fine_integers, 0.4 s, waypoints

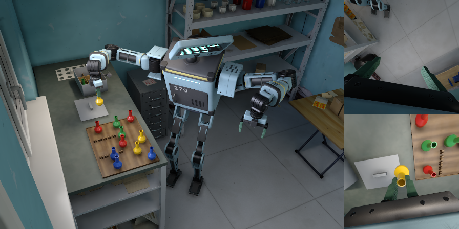R 352 -523 204, 1 0 -100, 64 77 1, 21. L 378 456 262, 0 0 -100, 0 100 0, 110. Base. Camera 1674 485 1376, -72 -27 -64, -38 93 3
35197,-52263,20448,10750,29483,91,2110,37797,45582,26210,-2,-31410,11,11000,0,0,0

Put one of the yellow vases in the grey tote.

23494,-61242,20380,10764,29513,72,13,37790,45579,26189,-2,-31409,-5,11000,11,-5,4
